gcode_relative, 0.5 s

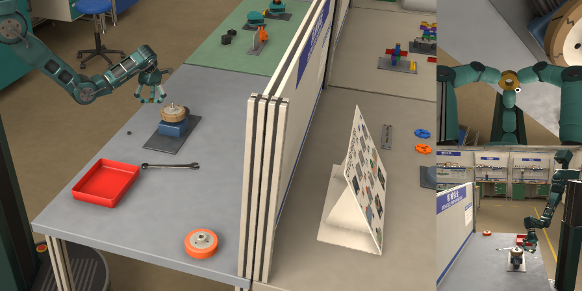R 455 331 107, 0 0 -100, 0 -100 0, 24, tips 0 -21 136, 18 10 136, -17 10 136. Base. Camera 714 -1416 1059, 1 83 -55, 100 0 2

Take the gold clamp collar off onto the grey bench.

G91 G1 X-35.7 Y19.0 Z-87.0 A0.0 B0.0 C0.0 S8.4
M100 (thumb) 0.0 1.3 0.2
M100 (index) -0.7 -1.4 -1.7
M100 (middle) 1.1 -1.9 -0.6
